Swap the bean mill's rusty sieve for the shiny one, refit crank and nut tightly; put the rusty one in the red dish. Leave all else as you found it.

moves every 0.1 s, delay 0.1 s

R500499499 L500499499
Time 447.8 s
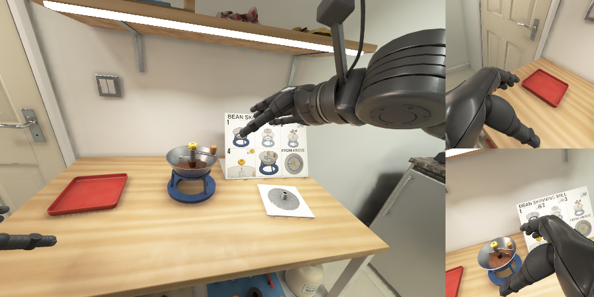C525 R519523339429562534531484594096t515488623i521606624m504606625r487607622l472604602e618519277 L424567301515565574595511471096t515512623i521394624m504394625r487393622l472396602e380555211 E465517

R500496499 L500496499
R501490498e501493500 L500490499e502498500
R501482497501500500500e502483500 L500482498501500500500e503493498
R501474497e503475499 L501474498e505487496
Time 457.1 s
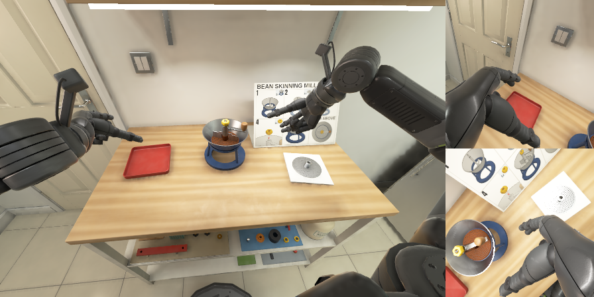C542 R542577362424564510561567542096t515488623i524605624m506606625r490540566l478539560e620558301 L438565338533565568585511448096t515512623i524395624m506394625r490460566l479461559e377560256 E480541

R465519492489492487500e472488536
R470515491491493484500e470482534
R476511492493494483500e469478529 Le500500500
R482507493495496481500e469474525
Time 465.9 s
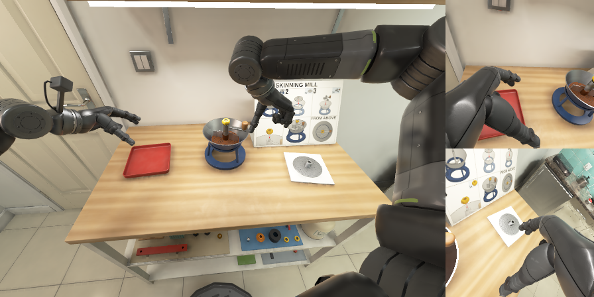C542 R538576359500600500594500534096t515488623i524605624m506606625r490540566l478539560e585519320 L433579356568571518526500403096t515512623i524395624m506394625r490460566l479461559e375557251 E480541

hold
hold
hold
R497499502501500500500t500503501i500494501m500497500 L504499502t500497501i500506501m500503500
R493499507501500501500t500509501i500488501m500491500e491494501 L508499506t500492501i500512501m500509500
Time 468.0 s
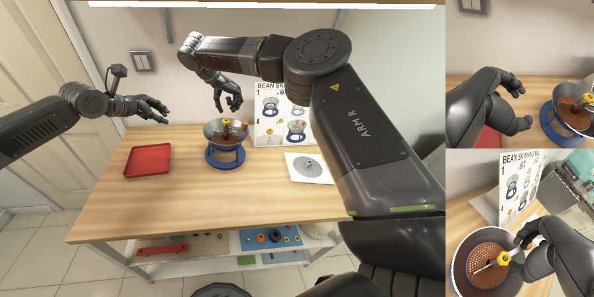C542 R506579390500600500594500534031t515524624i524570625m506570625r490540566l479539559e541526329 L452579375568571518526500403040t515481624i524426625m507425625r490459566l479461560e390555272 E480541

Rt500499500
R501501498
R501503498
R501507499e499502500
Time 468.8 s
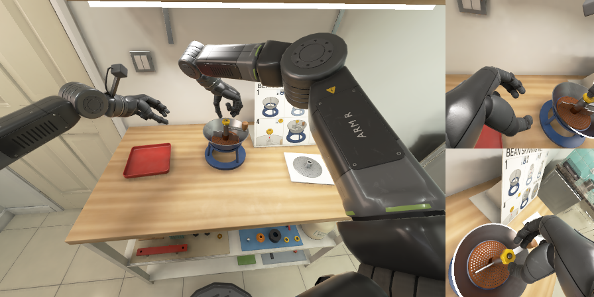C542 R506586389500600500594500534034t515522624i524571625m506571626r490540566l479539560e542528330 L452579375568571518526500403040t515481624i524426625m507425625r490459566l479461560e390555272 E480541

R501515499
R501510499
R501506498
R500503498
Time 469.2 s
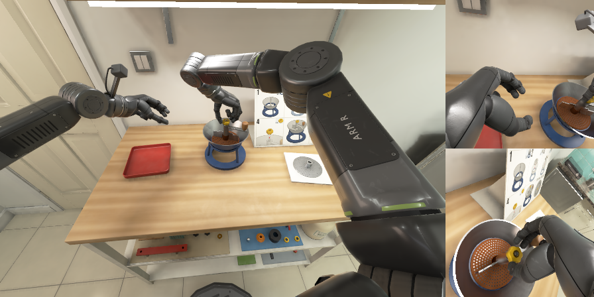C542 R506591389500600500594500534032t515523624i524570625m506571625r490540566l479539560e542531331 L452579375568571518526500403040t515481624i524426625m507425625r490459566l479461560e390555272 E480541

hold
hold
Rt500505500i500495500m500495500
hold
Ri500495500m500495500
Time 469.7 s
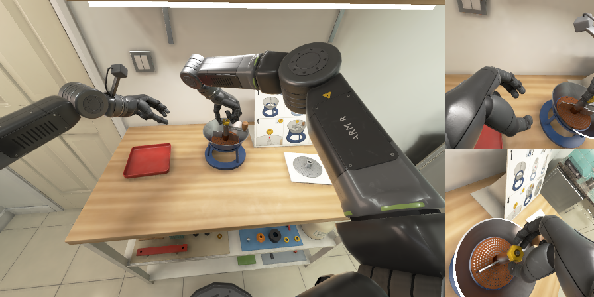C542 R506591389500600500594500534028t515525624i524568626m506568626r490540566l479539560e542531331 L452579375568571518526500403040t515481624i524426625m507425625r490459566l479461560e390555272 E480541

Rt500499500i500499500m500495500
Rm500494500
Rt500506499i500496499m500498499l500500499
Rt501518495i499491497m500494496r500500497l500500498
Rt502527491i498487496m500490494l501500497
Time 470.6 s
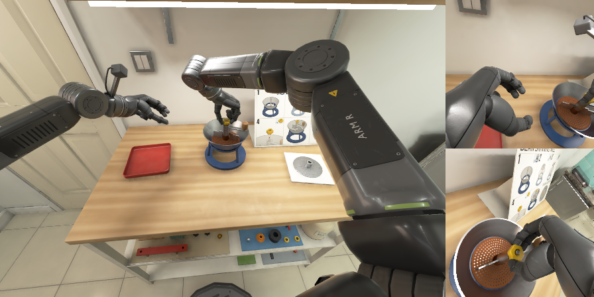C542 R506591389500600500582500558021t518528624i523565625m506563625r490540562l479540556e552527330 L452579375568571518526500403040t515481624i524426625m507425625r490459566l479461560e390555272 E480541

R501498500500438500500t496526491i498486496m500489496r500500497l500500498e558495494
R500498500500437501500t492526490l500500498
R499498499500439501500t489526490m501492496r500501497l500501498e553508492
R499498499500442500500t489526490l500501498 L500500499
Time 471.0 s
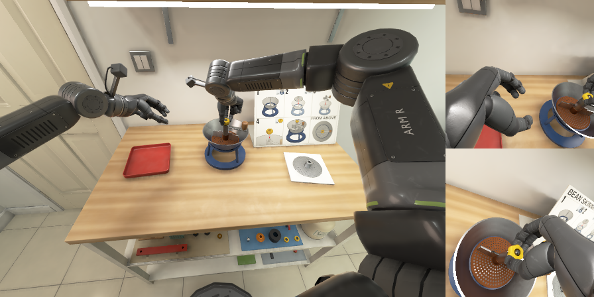C542 R505591390500600500514500599019t522530624i524564625m505562625r490540559l478540553e573527328 L452579375568571518526500403040t515481624i524426625m507425625r490459566l479461560e390555272 E480541

R500499499500446500500t494526490m500488495
R501499499500451501500e528519496
R502499500500454501500t500525490i498489496m500485493r500501499l500501499
R501498500500456501500
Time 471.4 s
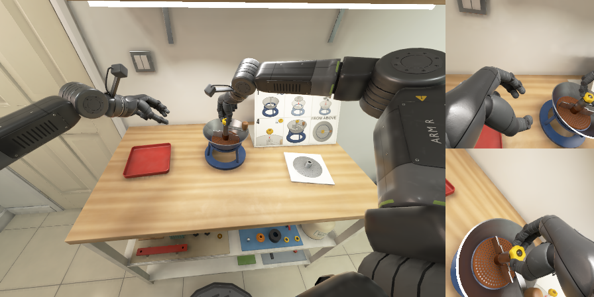C542 R505591389501600500447500585019t514530624i524563625m505565625r490541557l478541552e585533326 L452579375568571518526500403040t515481624i524426625m507425625r490459566l479461560e390555272 E480541

R501498500500456500500e504538508
R500498500500455500500m500486494r500502499e495545511 Le501502501
R501498500499452500500e482548514
R500498500499448500500e464540517
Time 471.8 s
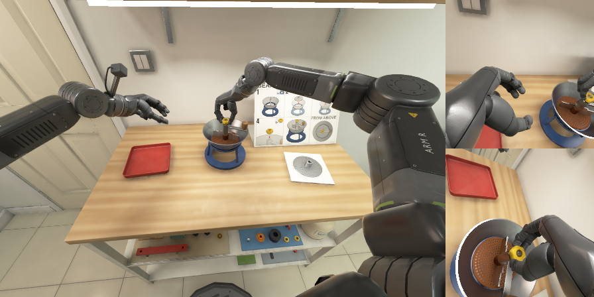C542 R505591389501600501408501540020t514529624i524562625m506564625r490543556l478542551e583549330 L452579375568571518526500403040t515481624i524426625m507425625r490459566l479461560e390555272 E480541

R500498500499449501500t500514496i499495498m500493497r499500500
R500498499499452501500t499500500i500499500m500499500r500499500
R499499499499464500500t499499500i500501500m500501500
R499499498499481500500t498498500m500501500
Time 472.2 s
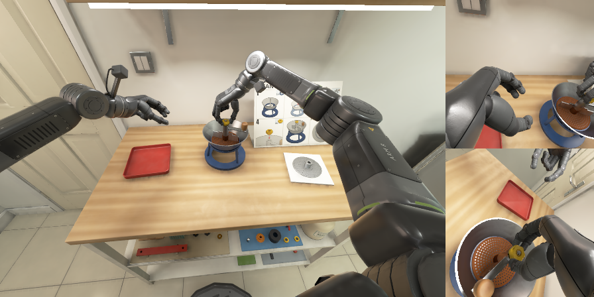C542 R505592390500600502403500476022t516528624i525564625m505565625r490543556l478542551e567555335 L452579375568571518526500403040t515481624i524426625m507425625r490459566l479461560e390556272 E480541

Rt498498500i499501500m500502500
Rt498498500i499502500m500503500
Rt498497500i499505500m500504500r500499502l500499503
R499499498499500499500i500506500r500498506
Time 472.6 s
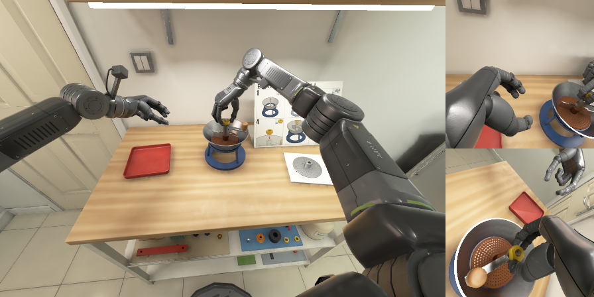C542 R505591390500600501406500467027t515525625i524566625m505568625r490542556l478542551e565555335 L452579375568571518526500403040t515481624i524426625m507425625r490459566l479461560e390555272 E480541

Rt500499500i500503500m501502500r500499505l501498506
R500499498499510500500i500501500l501499503
R500499498500529500500r500500502l500500503
R501499498500545500500r500500502l500500502e550501488
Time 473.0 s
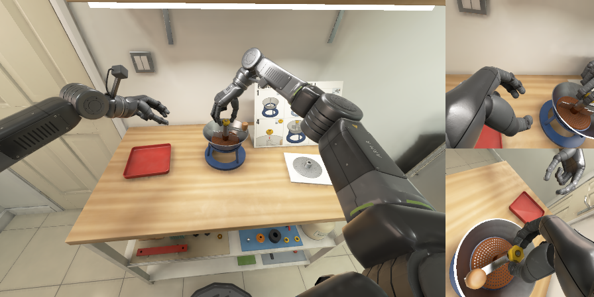C542 R505592390500600500403500475033t515523625i524570625m506570625r490541561l478540556e570555334 L452579375568571518526500403040t515481624i524426625m507425625r490459566l479461560e390555272 E480541

R501498497500551500500
R500498498500553501500r500500502
R499498498501552501500r500500502l500500501e527487489
R498498499501550501500
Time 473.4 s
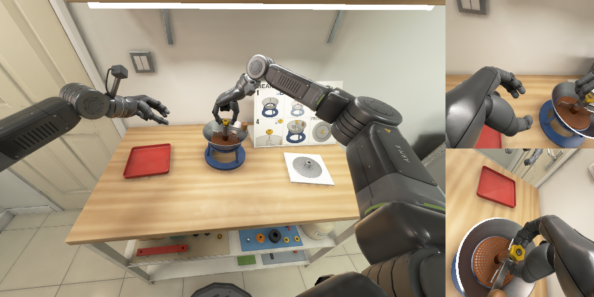C542 R505592389501600500409501541033t515523624i524570625m506571625r490541564l478540558e585552329 L452579375568571518526500403040t515481624i524426625m507425625r490459566l479461560e390556272 E480541

R499498498500549501500r500500502
R499498499500550501500l501499501e494495502
R500498499501552500500
R499499499501555500500
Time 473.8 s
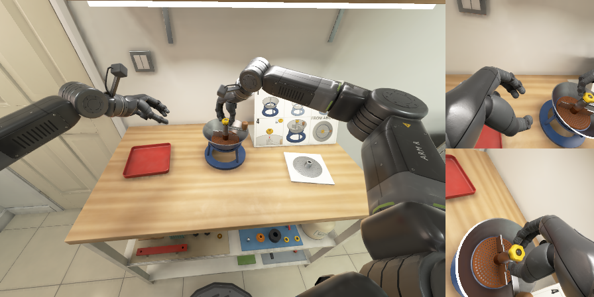C542 R505591389500600500452500588033t515523624i524570625m506571625r490541566l479539559e585548329 L452578375568571518526500403040t515481624i524426625m507425625r490459566l479461560e390555272 E480541

R499499499500559500500
R499499499500561500500e453489513
R500499499500562499500e445487512
R500498499500563499500
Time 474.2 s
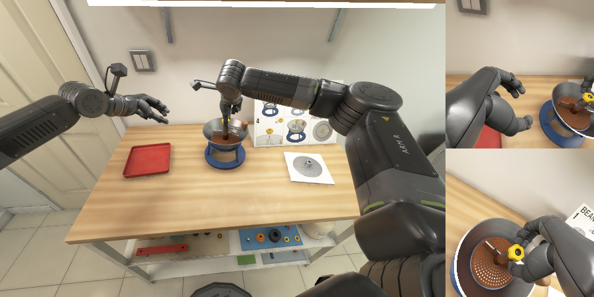C542 R505591389499600500527500596033t515523624i524570625m506571625r490541566l479539560e569545333 L452578375568571518526500403040t515481624i524426625m507425625r490459566l479461560e390555272 E480541

R500499498499562499500t500503500i500498500m500498500e438494506
R500500497499556499500t500506500i500496500m500495500e442491501 Le500500500
R500499497500546499500i500496500e448485497
R500498497500529500500t501500500i500495500m500495500
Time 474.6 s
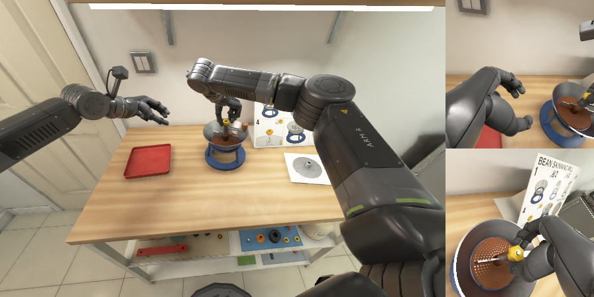C542 R505592390500600500587500550027t514526625i524568625m506567625r490541566l479539560e549542334 L452579375568571518526500403040t515481624i524426625m507425625r490459566l479461560e390555272 E480541

R501497498500513500500i500495500m500495500
Ri499500500m500498500
R501499499500498500500t501509498i499498499m500498499r500500499l500500499
R500499499500479500500t501517496i499496498m500497498r500500497l500500498e515487499
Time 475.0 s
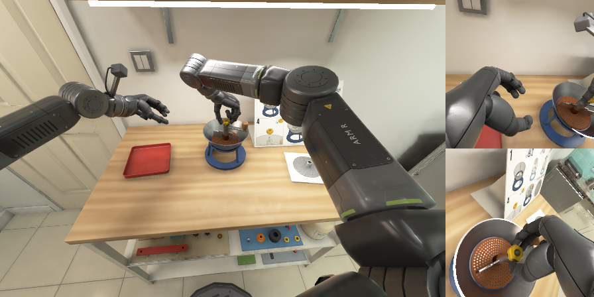C542 R506591389500600501594500534026t514524625i524566626m506564626r490541566l479539560e545540334 L452579375568571518526500403040t515481624i524426625m507425625r490459566l479461560e390555272 E480541

R500499499500458500500t501521494i499492498m499494497l501500497
R501499499499443500500m499493497r500500497
R501499500499439500500t501517495i499491498r500500497l501501497
R501499500500439500500t501514497i499492498
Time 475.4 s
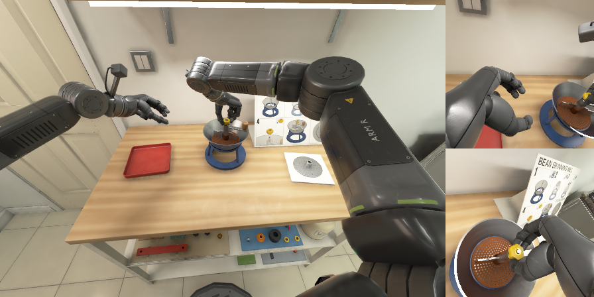C542 R505591389501600500562500578022t514529624i523566625m505564625r491540563l479539557e563536333 L452578375568571518526500403040t515481624i524426625m507425625r490459566l479461560e390555272 E480541

R500498499500439501500t501516495i499491497r499500497l500500498e555506490
R499498499500439501500r499500497l500500498
R499498499500440501500l500500498
R498498499500444501500t500514496i499493498m501494498r500501497l500501498e531514491
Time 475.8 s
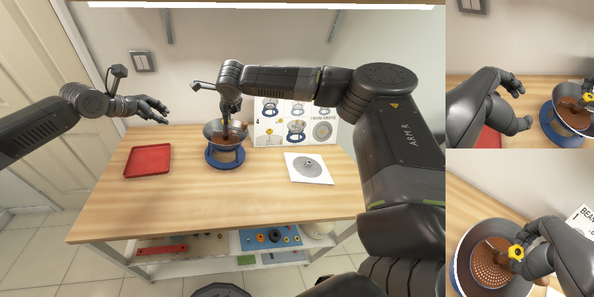C542 R505591389501600500486500599021t514528624i523565625m505564625r490540559l479540554e581540329 L452579375568571518526500403040t515481624i524426625m507425625r490459566l479461560e390555272 E480541

R498498498500449500500t500512497i500494499m501495498l500501498
R498498498501451500500t500514496i499493498
R498498498501453501500t501516495i499492498m500493497r500501499l500501499
R498498498500452501500
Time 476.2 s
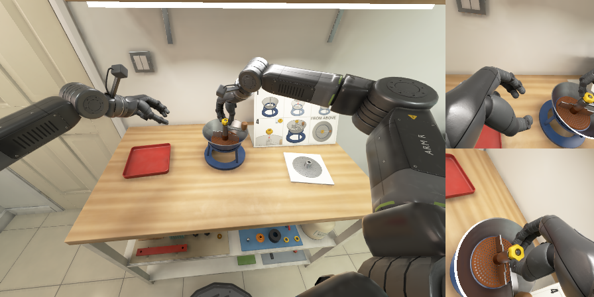C542 R505591389501600500427501568022t513528624i524565625m506564625r490541557l478541552e586546328 L452579375568571518526500403040t515481624i524426625m507425625r490459566l479461560e390555272 E480541

R498498497500451500500r500501499e480530511
R498498497500447500500r500501499
R498498496500447500500t501509498i500496499m500496499r500501500
R498498496500451500500t500501500i500499500m500499500r500499500
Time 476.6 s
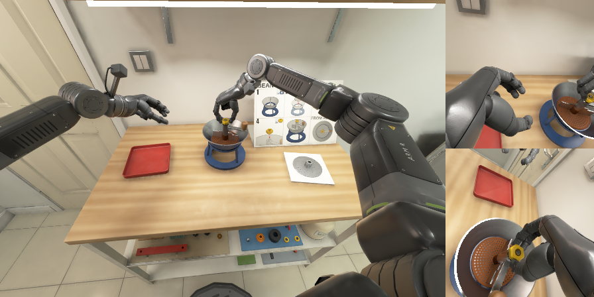C542 R505591389500600500400500509022t513528624i524565625m506564625r490542556l478542551e576554332 L452579375568571518526500403040t515481624i524426625m507425625r490459566l479461560e389555271 E480541

R498498496500462500500t500499500i500501500m500501500
R499498496500479499500t500499500i500502500m500502500
R500499497500501498500t500500499i500504500m500503500
R501499498500526498500t500500499i500504500m500504500
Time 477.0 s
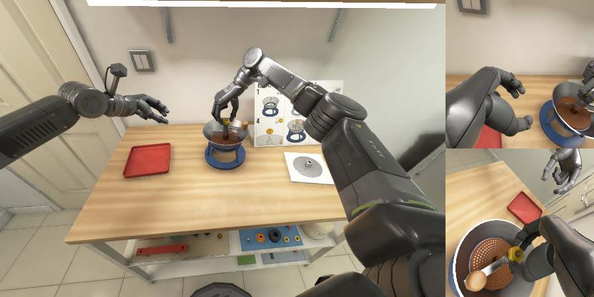C542 R505590389499600500405499467027t513524624i524566625m506565625r490541556l478542551e566554335 L452578375568571518526500403040t515481624i524426625m507425625r490459566l479461560e390555271 E480541

R501499499500544499500t500500499i500502500
R501499498500552500500
R500499498500552501500
R500499498501551501500t501500500m500501500r500499502l500499501e529488488
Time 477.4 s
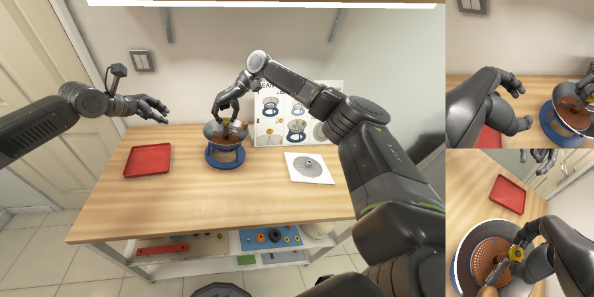C542 R505591389501600500403501522031t513523623i524569625m506569625r490541556l478542551e582554330 L452578375568571518526500403040t515481624i524426625m507425625r490459566l479461560e390555272 E480541

R499499499501550501500t502500501i500501500r500501505l501497503
R499499499500550500500m500501500r500499506l501498505
R499499499500551500500
R500498499500553500500r500499504
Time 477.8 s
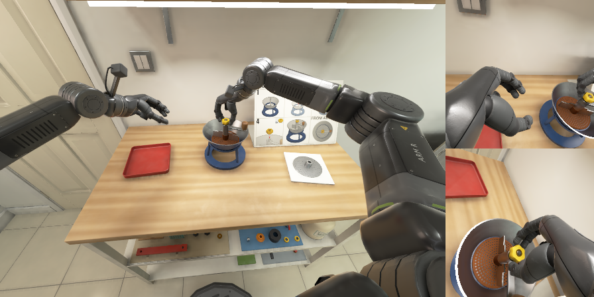C542 R505591389501600500437501578032t514523624i524570625m506570625r490541562l479539555e586549329 L452579375568571518526500403040t515481624i524426625m507425625r490459566l479461560e390555272 E480541

R500498499501557500500l500500502
R500498499501560500500
R499498499500562500500r500500502l500500502
R500498499500561500500l500500502
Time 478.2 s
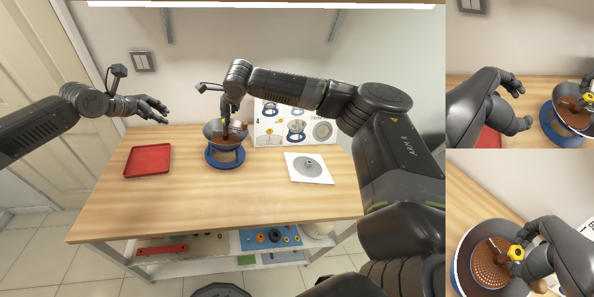C542 R505591389500600500508500600032t514523624i524570625m506570625r490540565l479539557e574546333 L452579375568571518526500403040t515481624i524426625m507425625r490459566l479461560e390555272 E480541

R500499498500561499500e441497510
R500500497499561499500t501503500i500499500m500498500e439491506
R500499497499555499500t501505500i500496500m500496500e442485500 Le501500501
R501498497500547499500t500505500m500496500e448484497
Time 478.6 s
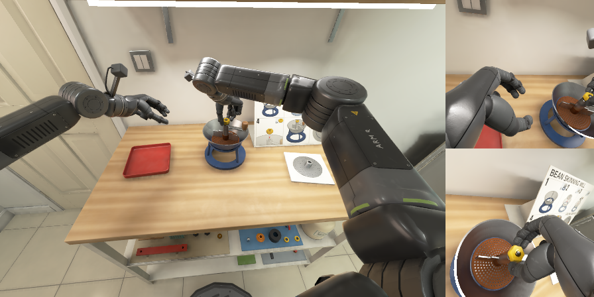C542 R505591389499600500577500564030t515525624i524570625m506569625r490540566l479539559e553543335 L452579375568571518526500403040t515481624i524426625m507425625r490459566l479461560e390555272 E480541

R501498497500529499500t500505500i500496500m500496500
R501498498500513500500t500499500i500496500m500496500
Rt501499500i500501500m500496500
R501499499500498500500t501504499i499499500m500499500e498495499
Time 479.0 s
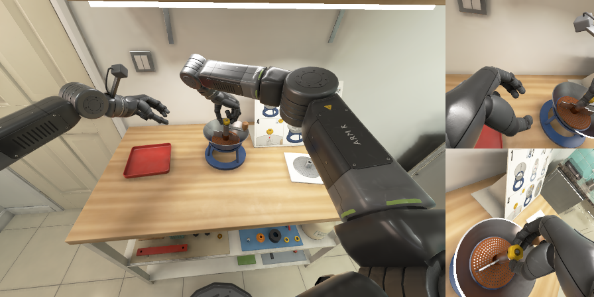C542 R506591389500600500594500534024t514527625i524566625m506565625r490540566l479539559e546541334 L452579375568571518526500403040t515481624i524426625m507425625r490459566l479461560e390555272 E480541

R500499499500480500500t502512497i499497499m500498499r500501498l500500499e516484497
R500498499500458500500t502516496i499494499m500497498r500500497l501500497
R501498499500443500500t501511497
R501498500500438500500t501512497m500495498r500500497l501501497
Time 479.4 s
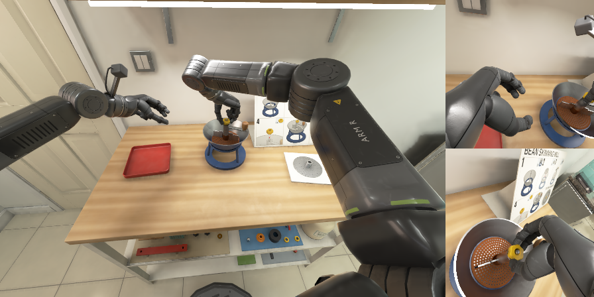C542 R506591389501600500577499563021t515529624i524566625m506564625r491540564l479539557e557535333 L452579375568571518526500403040t515481624i524426625m507425625r490459566l479461560e390555272 E480541

R500499500500438500500r500500497l501501498
R499498499500439500500i499493498l500500498
R499498499499439500500t501514496m500495498r500500497l500500498e547511490
R498498499499441500500t501512497i499494498m500496498l500500498
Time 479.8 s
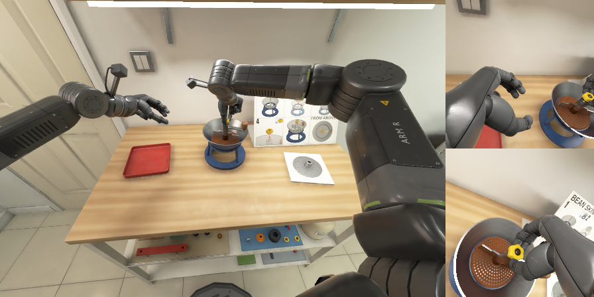C542 R505591389501600500506500600021t515529624i523566625m506564625r491540561l479540555e578538330 L452579375568571518526500403040t515481624i524426625m507425625r490459566l479461560e390555272 E480541

R498498498500445501500r499500497l500501498
R498498498500449501500t501513496i499493498m500495498r499501498l500501498e519514495
R498498498500452501500t502515496i499492498m500493498
R498498497500453500500t502516496i499491498r500501499l500501499
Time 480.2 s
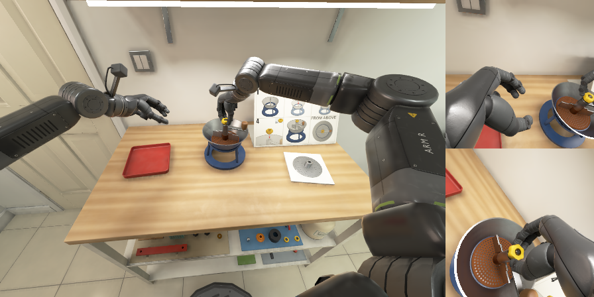C542 R505591389501600499438501579021t514529624i523566625m506565625r490541558l479541552e586543327 L452578375568571518526500403040t515481624i524426625m507425625r490459566l479461560e390555271 E480541

R498498497501452501500r500501499
R497498497501450500500t503516495m500493497l500501499e479531512
R498498497500447500500t503517495r500501499
R498499496499447500500t502510498i500496499m500496499
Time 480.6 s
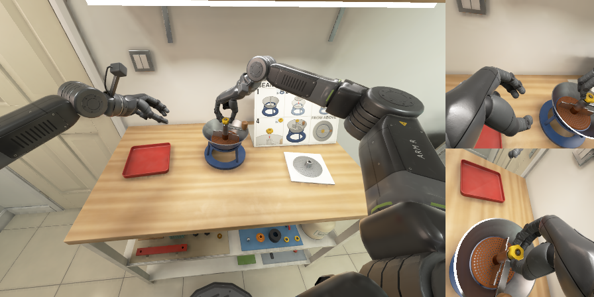C542 R505591390501600501404500526021t513529624i523565625m506564625r490542557l478542551e580553331 L452578375568571518526500403040t515481624i524426625m507425625r490459566l479461560e390555271 E480541

R498498496499451500500t500501500i500499500m500500501r500500501l500500501
R498498495500462499500t499499500i500501500m500501500r500499501
R499499495500479499500t500499500i500502500m500502500
Rt500500499i500503500m500503500
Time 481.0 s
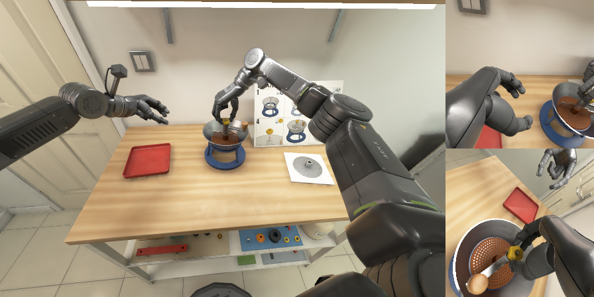C542 R505591389499600501405500469025t513526625i523565625m506564625r490541557l478542552e565554335 L452579375568571518526500403040t515481624i524426625m507425625r490459566l479461560e390555271 E480541

Rt500500499i500504500m500504500
Rt500498499m500505500
Rm500503500
R500499499500511499500
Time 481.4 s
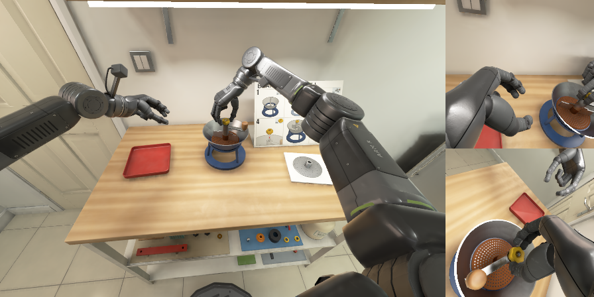C542 R505591389500600501406500466031t513524624i523570625m506570625r490541557l478542552e564554335 L452579375568571518526500403040t515481624i524426625m507425625r490459566l479461560e390555272 E480541

R500499499500531500500t501499500r500500502l500499501
R501499499500547500500t501500500r500500503
R502498498500553501500r500499503l501498503
R501498498500552501500r500500502l501498503e535491488
